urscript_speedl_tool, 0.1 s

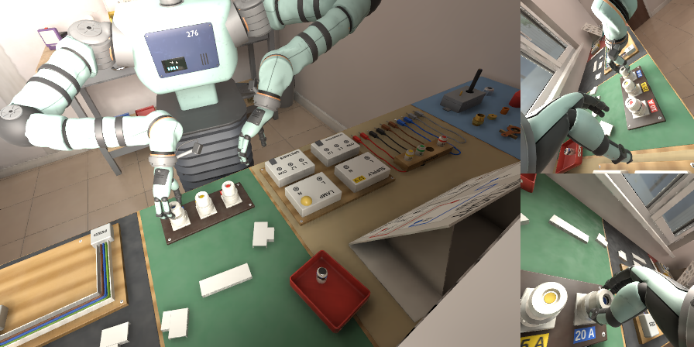R -272 519 440, 0 100 1, -20 1 -98, 32, tips 16 17 104, 18 61 105, 3 61 105. L -56 433 540, 0 100 0, 60 1 80, 70, tips 13 2 105, 18 -81 105, 3 -80 106. Base. Camera 584, -6 69 72, 100 9 0

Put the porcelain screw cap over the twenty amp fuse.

speedl(in_tool([0.000, 0.000, 0.000, 0.01, -0.02, -1.95]), a=5) # right
rq_move(138) # right
set_thumb([-0.001, -0.029, 0.000]) # right
set_index([-0.005, 0.027, 0.000]) # right
set_middle([0.000, 0.021, 0.000]) # right
speedl(in_tool([0.003, -0.003, 0.000, 0.00, 0.00, 0.00]), a=5) # left
rq_move(34) # left
set_thumb([0.000, 0.000, 0.000]) # left
set_index([0.000, 0.000, 0.000]) # left
set_middle([0.000, 0.000, 0.000]) # left
set_base([0.000, 0.000, 0.00])
